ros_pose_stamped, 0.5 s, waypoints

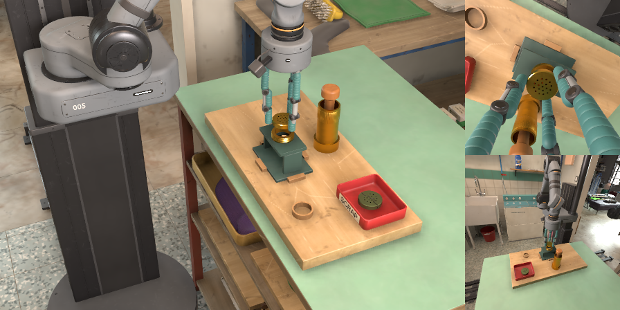R 240 385 153, 0 -1 -100, -37 -93 1, 48. Base. Camera 1286 -115 962, -74 27 -62, 36 93 -2
pose: {position: {x: 0.2399, y: 0.3852, z: 0.1526}, orientation: {x: 0.982, y: -0.190, z: -0.001, w: 0.003}}
gripper: {position: 0.0480}
base: {forward: 0.0000, left: 0.0000, turn_left: 0.000}

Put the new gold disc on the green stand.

pose: {position: {x: 0.2363, y: 0.3859, z: 0.1480}, orientation: {x: 0.982, y: -0.189, z: -0.003, w: 0.003}}
gripper: {position: 0.0392}
base: {forward: -0.0002, left: 0.0000, turn_left: 0.000}
